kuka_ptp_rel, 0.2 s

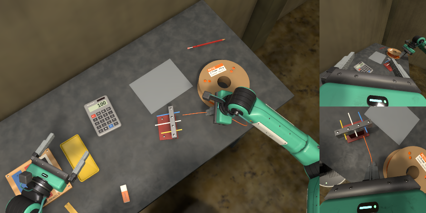R joints 61 20 -56 100 -115 93 -24, 596 7 941, 15 36 -92, 99 -3 15, 0. L joints -54 46 75 140 -72 36 -24, 388 448 1129, 92 -38 -14, -39 -92 -3, 110. Torso joints 597. Camera 151 161 2086, 37 2 -93, 7 -100 0

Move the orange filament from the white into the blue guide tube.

R: PTP_REL {A1 1.38, A2 -1.05, A3 -0.87, A4 -2.19, A5 -0.46, A6 0.75, A7 -0.72}
